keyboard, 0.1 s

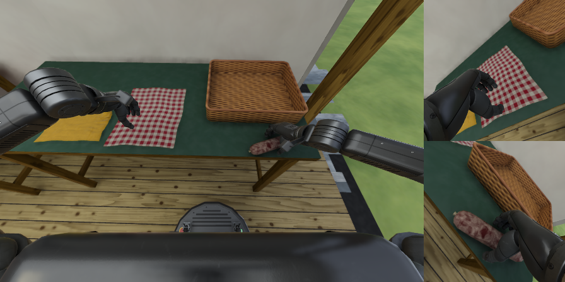R 256 504 299, 0 100 0, -32 0 95, 74, tips 15 3 125, 21 91 126, 4 92 125, -12 93 122, -27 93 108. L -272 377 322, 0 100 0, 0 0 -100, 43, tips 15 -18 125, 21 -76 125, 4 -76 125, -12 -77 122, -27 -79 109. Base. Head 0 54. Camera 1332, 0 85 52, 100 0 0

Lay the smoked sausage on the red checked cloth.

R> z2 L> x1
